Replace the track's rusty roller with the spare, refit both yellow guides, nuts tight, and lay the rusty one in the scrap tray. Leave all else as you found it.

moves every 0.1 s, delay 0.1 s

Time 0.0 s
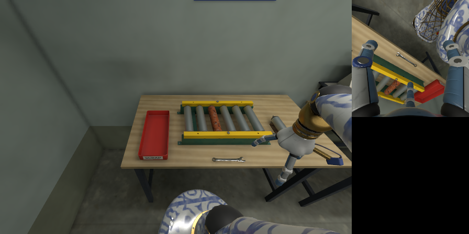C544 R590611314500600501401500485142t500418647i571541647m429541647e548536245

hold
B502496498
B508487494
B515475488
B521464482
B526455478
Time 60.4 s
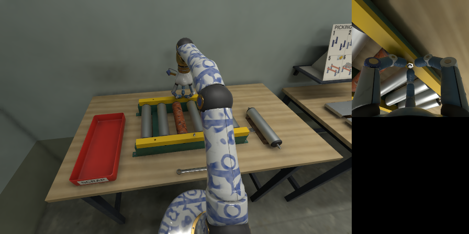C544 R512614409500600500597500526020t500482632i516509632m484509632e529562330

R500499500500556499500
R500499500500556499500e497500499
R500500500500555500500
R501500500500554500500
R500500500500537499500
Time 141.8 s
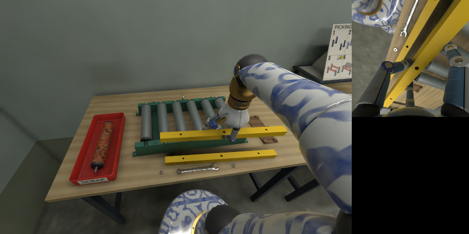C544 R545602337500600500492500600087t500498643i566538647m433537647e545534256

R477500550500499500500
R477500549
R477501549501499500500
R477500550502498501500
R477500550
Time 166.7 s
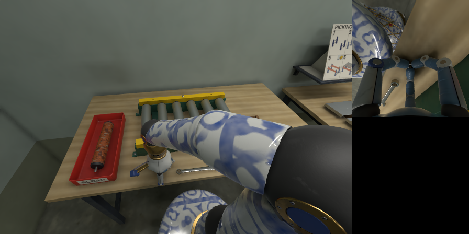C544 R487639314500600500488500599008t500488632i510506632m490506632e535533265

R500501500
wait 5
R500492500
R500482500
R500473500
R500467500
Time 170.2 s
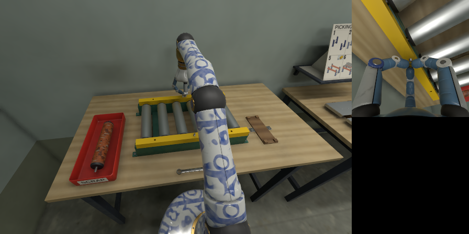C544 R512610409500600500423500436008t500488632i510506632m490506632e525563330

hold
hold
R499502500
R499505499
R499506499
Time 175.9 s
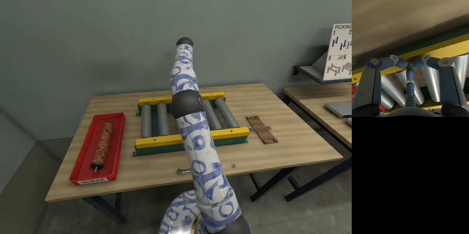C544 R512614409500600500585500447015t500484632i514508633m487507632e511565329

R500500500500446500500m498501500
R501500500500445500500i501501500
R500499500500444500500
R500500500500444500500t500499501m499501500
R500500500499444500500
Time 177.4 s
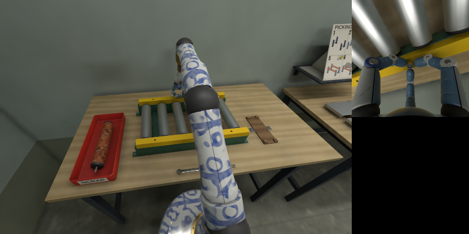C544 R512614409500600500416500554020t500482633i516509632m484509632e521561329

R500499500499445500500
R500500500499444500500
R500501500500444501500
R500500500500445501500
R500499500500445500500
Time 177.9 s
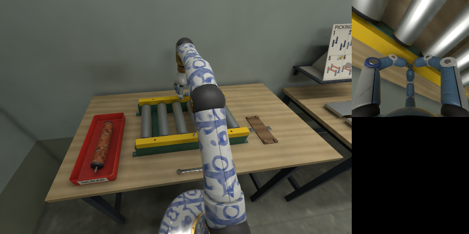C544 R511614409500600500411500454020t500482633i516509632m484509632e524561329

R500500500500444500500
R500500499500448500500
R500500500500468500500
R500499500500488500500
hold
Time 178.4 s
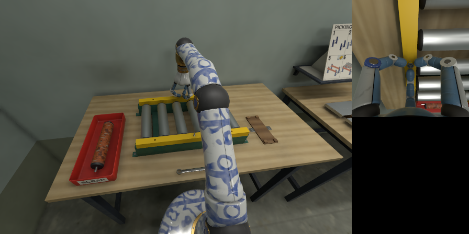C544 R511614409500600500463500407020t500482633i516509632m484509632e527561330

hold
R500500500500502500500t500503500i498499500m502499500
Rt500505500i496498500m504498500
R500500500500502500500t500505500
R500500500500504500500t500504500i496498500m504498500
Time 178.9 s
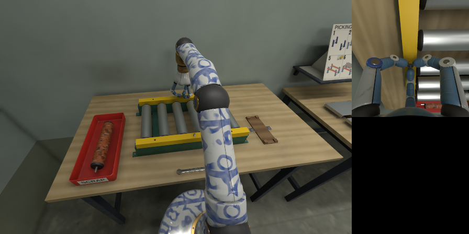C544 R512614409500600500461500408013t500486633i513507632m487508632e527561330

R500500500500512500500t500499500i496498500m504498500
R500500500500522500500i501500500m504497500
R500500500500536500500t500500499i499500500m500499500
R500500500500549500500t500506497i493496495m506496495e491500498
R500500500500555500500t500511493i486492489m512493489
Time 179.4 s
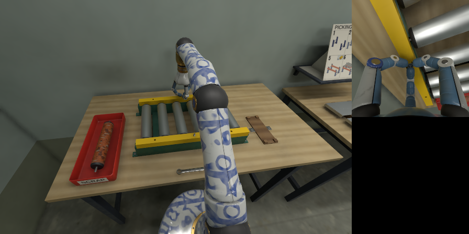C544 R512614409500600500419500441010t500486632i512507633m490506633e524561329

R500500500500556500500t500514491i482490485m516490485
R500500500500555499500i483491486m515491486
R500499499500555499500i484491487m516491487
R499499500500556500500
R499499500500556500500m516492487
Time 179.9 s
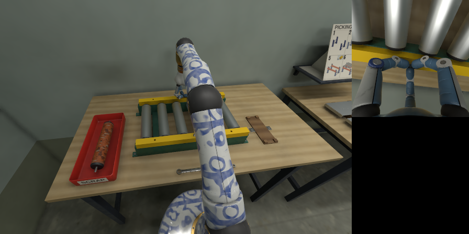C544 R512614409500600500408500540007t500488632i510506632m490505632e521561329

R499499500500556500500
R499499500500555500500
R499499500500555500500
R499499500500556499500
R499499500500556499500
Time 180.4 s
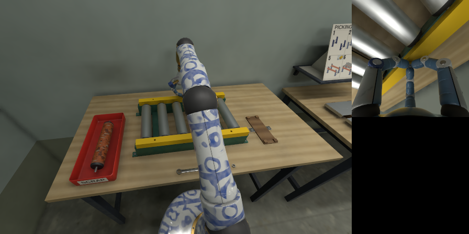C544 R512614409500600500489500599007t500488632i510506632m490505632e518562329

R499499500500555500500
R499499500501555500500
R499499500501556500500
R499499500500556500500
R499499500500555500500e491505501
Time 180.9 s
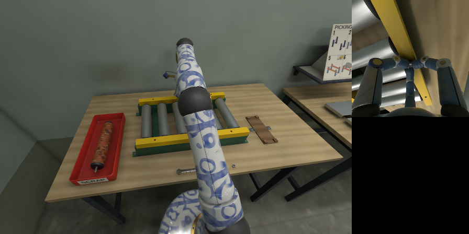C544 R512614409500600500574500567007t500489632i509506632m490505632e515563328

R499499500500555500500
R499499500501556500500
R499499500501556500500i486489487m517492487
R499499500500556499500
R499499500500555499500
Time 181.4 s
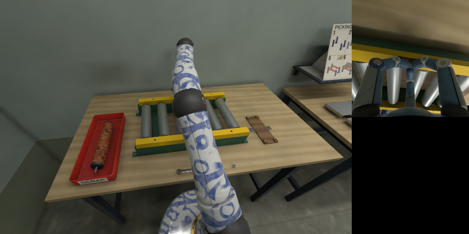C544 R512614409500600500591500460007t500489632i510507632m490506632e511565329

R500499500500551500500
R500499500501532500500
R500499500500512500500
R499499500500502500500t500510493i487491489m515494489
Rt500509494i488492490m513495491
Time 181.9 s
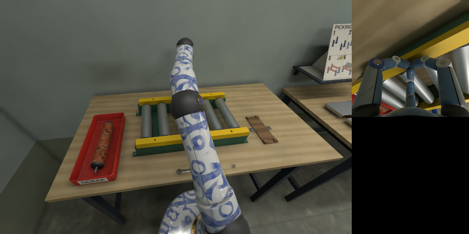C544 R512614409500600500561500421007t500489632i510506632m490506632e510565329

Rt500506496i492494494m510496494
R500499500500499500500t500502499i497498498m503499498
R500499500500498500500t500499500i500499500m499500500
R500499500500498500500i501500500m499500500
R500500500500496500500t500498499i501500499m498501499
R500500500500488500500t500498499i502501499m498501499
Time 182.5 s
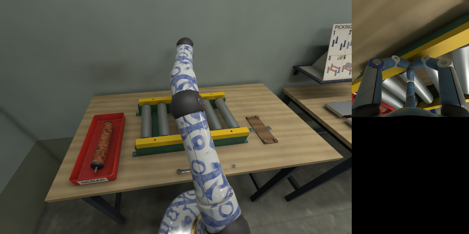C544 R512614409500600500563500423011t500487633i512508633m488507633e510565329

R500500500500478500500t500495499i503502499m496502499
R500500500500464500500t500496501i504501500m497502501
R500500500500451500500t500497501i503501500
R501499500500445500500
R500499500500445500500
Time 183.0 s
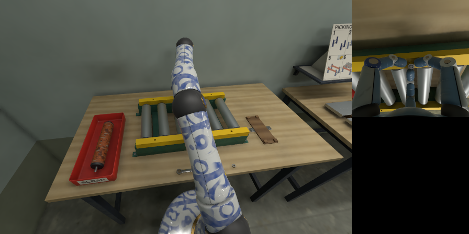C544 R511614409500600500594500465019t500482632i516509632m485509632e512565329

R500499500500445500500e503499500
R500500500500444500500
R500500499500444500500
R501500500499445501500
R501499500499444500500i499500500
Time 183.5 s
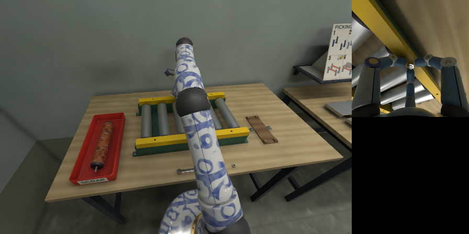C544 R512614409500600501570499571020t500482633i516509632m485509633e515563329

R500500500500444500500
R500499499500445501500
R500500500499445500500
R500500500500444500500
R499500500500444500500
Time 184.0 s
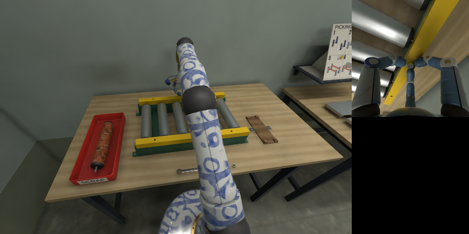C544 R511614409500600500474500596020t500482633i515509632m485509633e519562328

R500499500500445500500
R500500500499445500500
R501500500499444500500
R500500500500444501500e503499500
R500499500500445501500
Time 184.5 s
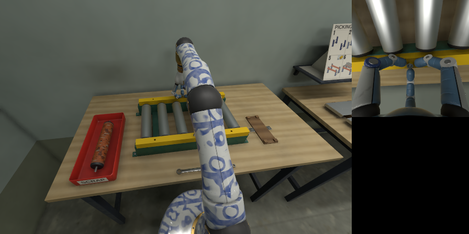C544 R512614409500600500403500525020t500482633i515509632m485509633e522561329

R499499499500444500500
R500500500500444500500
R500500500500445500500
R500500500500445500500
R500500500500448500500
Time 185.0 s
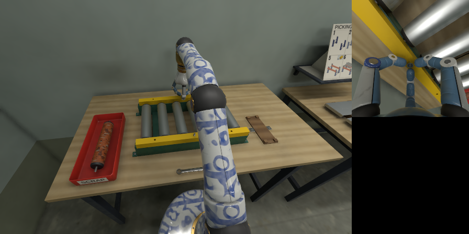C544 R512614409500600500429500429020t500482633i515509632m485509633e525561329

R501500500500467500500
hold
hold
hold
R500499500500501500500t500505500i496497500m504497500
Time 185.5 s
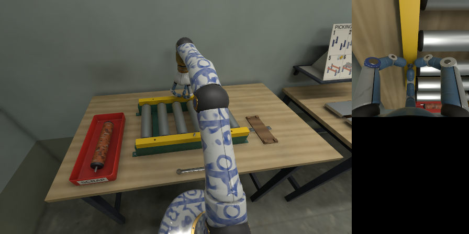C544 R512614409500600500462500407020t500482633i515509632m485509633e526561330

R500499500500502500500
R499500500500502500500t500505500m504497500
R500500500500503500500t500504500i496498500m505497500
R500500500500511500500t500499500i500500501m505497500
R500500500500522500500t500502498i497498498m503498497
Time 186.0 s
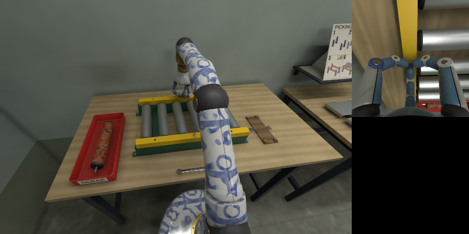C544 R512613409500600500454500411010t500487633i512507633m490506634e526561330

R500501500500537500500t500507494i490495492m509495491
R500501500500549500500t500512491i484492486m514492486
R500500500500555500500t500513491i483491486m515491486
R500499500500556500500t500512492
R500499500500556500500
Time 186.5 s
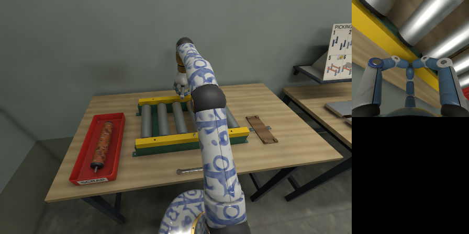C544 R512614409500600500402500479008t500488632i511506632m490505632e524561329

R500499499500556499500m516492487
R500499499500555499500
R499499500500555500500
R499500500500556500500
R499500499500556500500e490501498
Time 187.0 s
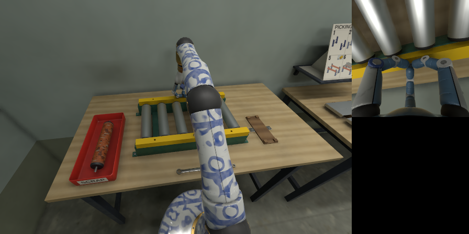C544 R512614409500600500433500574008t500488632i511506632m490505632e520562329

R499499500500555500500
R499499500500555500500
R499500500501556499500
R499500500501556499500
R499499500500555500500
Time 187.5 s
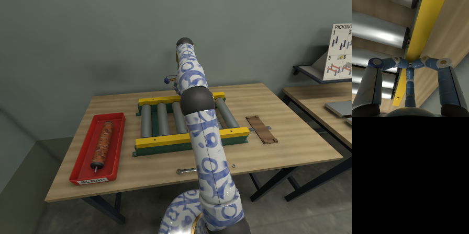C544 R512614409500600500521500598008t500488632i510506632m490505632e517562329

R499499500500555500500
R499500500500556500500
R499499500501556500500
R499499500501555500500i485489486m517492486
R499499501500555499500
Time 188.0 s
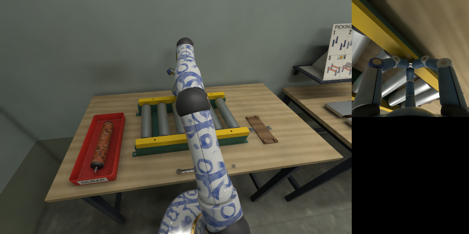C544 R512614409500600500598500522008t500488632i510507632m490505632e513563328

R499499501500556499500
R499499501501556500500
R500499500501556500500
R500499500500552500500
R500499500500532500500e494505502
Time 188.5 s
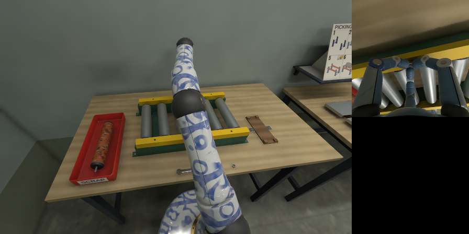C544 R512614409500600500569500427008t500489632i510507632m490505632e511565328

R500499500500511500500
Rt500510493i487490488m515493487
Ri486489487m516492487
Rt500507496i491492492m511495492
R500499500500499500500t500502499i497497498m504498498
R500499500500498500500t500499500i500501500m499500500
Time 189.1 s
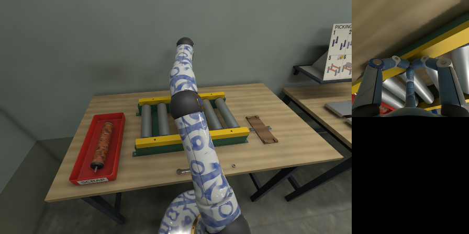C544 R512614409500600500562500421008t500488632i511506632m490505632e510565329

R500500501500498500500i501501500m499501500
R500501500500497500500t500498500i502501500m498501500
R500501500500489500500t500497500i503501500m498501500
R500500500500478500500t500495500i504502500m496502500
R500500500500463500500i504502500
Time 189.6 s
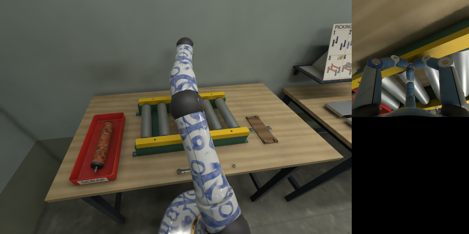C544 R512614409500600500575500434014t500485632i513508632m487507633e510565329

R500500500500451500500i502501500
R500499500500445500500m499501500
R500499500500444500500
R500499500500445500500
R501500500499445500500
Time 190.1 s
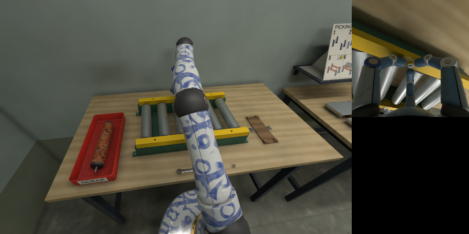C544 R512614409500600500596500526020t500482632i515509632m485509633e514563328

R500500500499444500500
R500500500500444500500
R500499500500444501500
R501499499500445501500
R500500500500445500500
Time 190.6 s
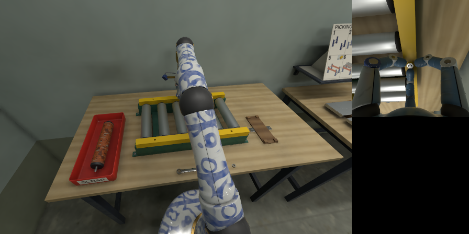C544 R512614409500600500525500597020t500482632i515509632m485509633e517562328

R500500500500444500500
R500500500499444500500e503500501
R500500499499445500500
R499500500500445500500
R501499500500444500500
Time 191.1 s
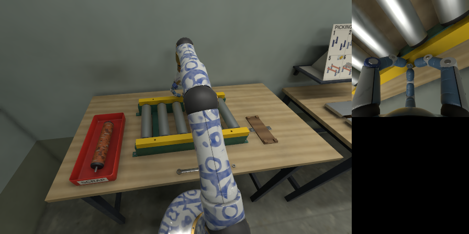C544 R512614409500600500429500570020t500482632i515509632m485509633e520562329

R500499500500444500500
R500500500500444500500
R500500500500445500500
R500500500499445500500
R500500500499444500500
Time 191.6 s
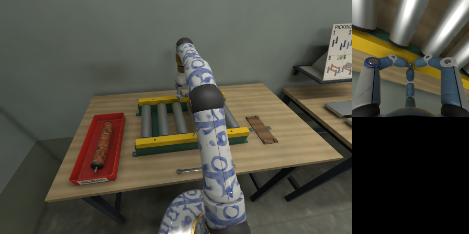C544 R512614409500600500403501474020t500482632i515509632m485509633e524561329

R500500500500444501500
R500499500500445501500
R500499500500449500500
R500500500500467500500
hold
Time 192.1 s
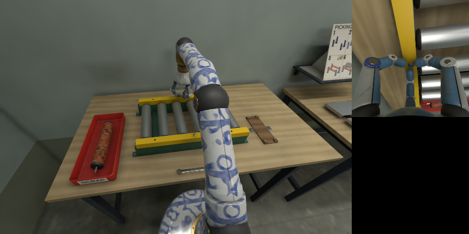C544 R512614409500600500458500409020t500482632i515509632m485509633e526561330

hold
hold
R500500500500501500500t500505501i496498501m505498500
R500500500500502500500
R500500500500502500500t500505500i496497500m505497500
R500500500500503500500t500505500i495497500m505497500
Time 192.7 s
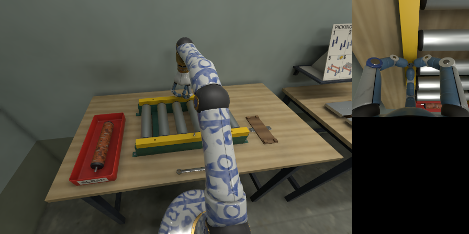C544 R512614409500600500461500408012t500486633i513508633m488507633e527561330

R500500500500511500500t500500499i499499500m504497500
R500500500500522500500t500502498i496497497m504498497
R500500500500537500500t500507494i489494491m510494491
R500500500500549500500t500512491i483491485m515491485e491500498
R500500500500555499500t500513491i483491485m516490485
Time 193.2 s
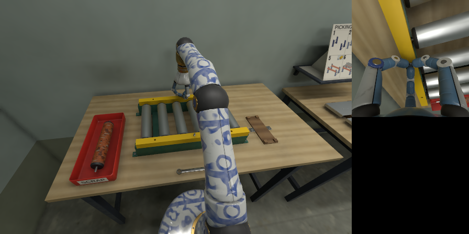C544 R512614409500600500426500433008t500488632i511506633m491505633e525561329

R500500500500556499500i484491486
R500500499500556500500
R500500499500556500500
R500500499500555500500
R499500499500555500500
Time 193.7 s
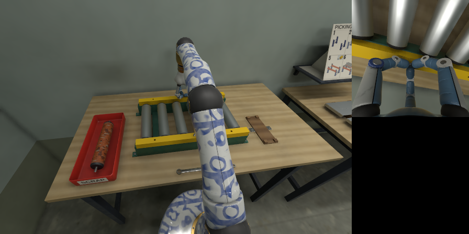C544 R512614409500600500405500531008t500488632i511506632m491505632e521561329

R499500499500556500500
R499500499500556500500
R499500500500555500500
R499500500500555499500
R499500500500556499500
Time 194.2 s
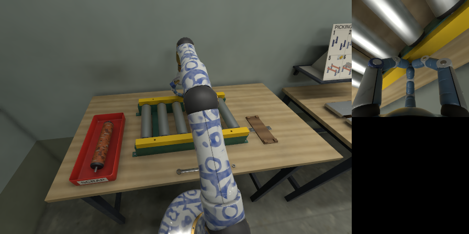C544 R512614409500600500479500598008t500488632i511506632m490505633e518562329

R499500500500556500500
R499500500501555500500
R499500500501555500500
R499500500500556500500e491504500
R499500501500556500500
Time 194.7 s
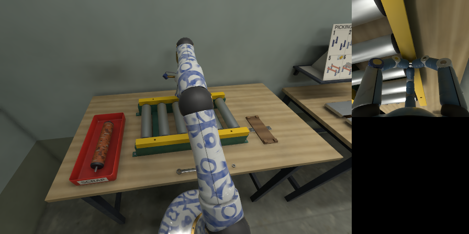C544 R512614409500600500566500575008t500488632i511507632m490505633e516562328

R499500501500555499500
R499500501500555500500
R499500501501556500500
R500500501501556499500
R500499501500555499500
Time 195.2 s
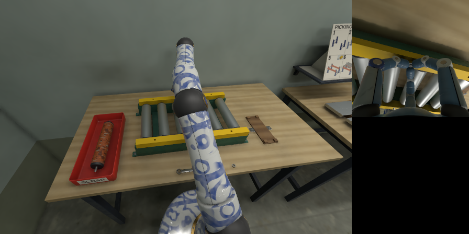C544 R512614409500600500595500469008t500489632i510507632m490506633e511564328

R500499501500552500500
R500499501500533500500
hold
Rt500511492i485489486m517490484
hold
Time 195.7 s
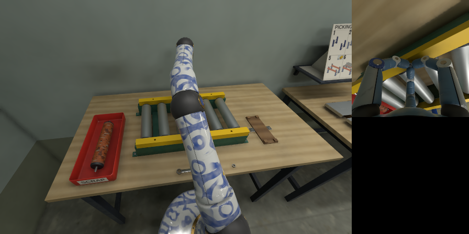C544 R512614409500600500561500421008t500489632i510507632m490506633e510566329

R500500500500500500500
hold
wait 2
R500500500500499500500t500509493i487490488m515492486
R500500501500498500500t500504497i494496496m507496495
R500499501500497500500t500499500i500500501m500500501
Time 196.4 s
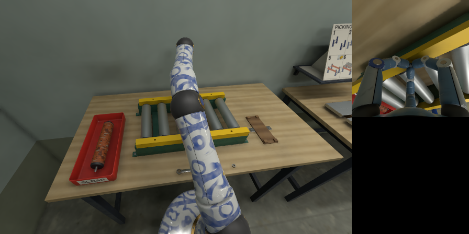C544 R512614409500600500562500421008t500489632i510507632m490506633e510565329

R500499501500496500500i501501500m499501500
R500500500500489500500t500497501i502501500m498501500
R501501500500478500500t500497500i503501499m498501499
R501500500500463500500t500495500i505502500m496502500
R500500500500451500500t500496500m495503500
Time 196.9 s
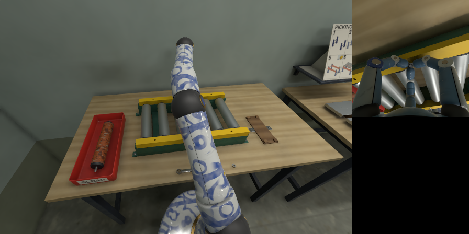C544 R512614409500600500585500447014t500485632i513508632m488507633e511565329

R500500500500446500500i502501500
R500499500500444500500m498501500
R501499500500444500500
R500500500500444501500
R500500500499444501500
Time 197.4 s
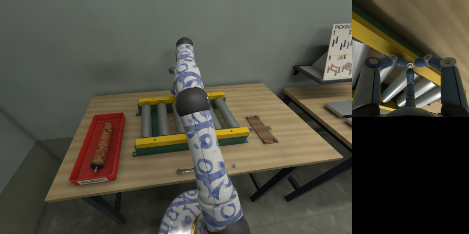C544 R512614409500600501589500546020t500482632i515510633m484509633e515563328

R500499500499445500500
R500500500500445500500
R500500499500444500500
R500500499500444500500
R500499500500445500500e503499501
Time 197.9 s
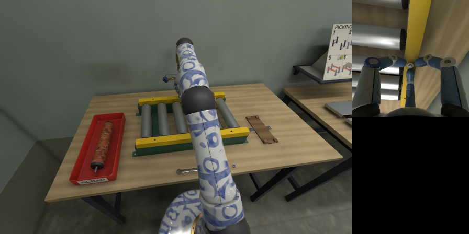C544 R512614409501600500515500599020t500482632i515510633m484509633e518562328

R500499500499445500500
R500500500499444500500
R501500500500444501500
R500499500500445501500
R500500500500445500500
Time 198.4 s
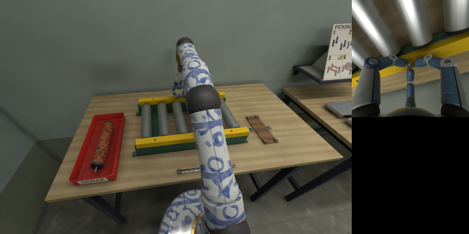C544 R512613409500600500416500554020t500482632i515510633m484509633e521561329

R500500500500444500500
R500500500500444500500
R500500500500445500500
R500500500500445500500
R500499500500444500500
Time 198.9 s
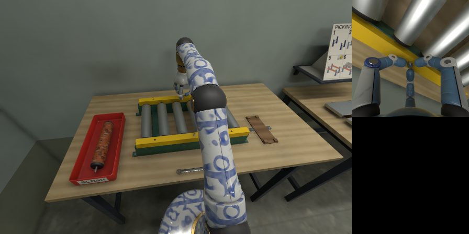C544 R512614409500600500407500464020t500482632i515510633m484509633e524561329

R500499500500444500500
R500500500500448500500
R500500499500468500500
R500500499500489500500
R500500500500498500500
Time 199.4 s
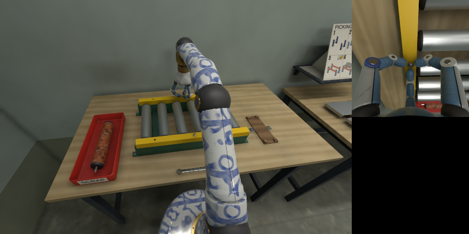C544 R512614409500600500462500407020t500482632i515510633m484509633e527561330

hold
hold
R500499500500501500500t500503500i498498500m503498499
R499499500500502500500t500505500i496497500m505497499
R499500500500502500500m505497500
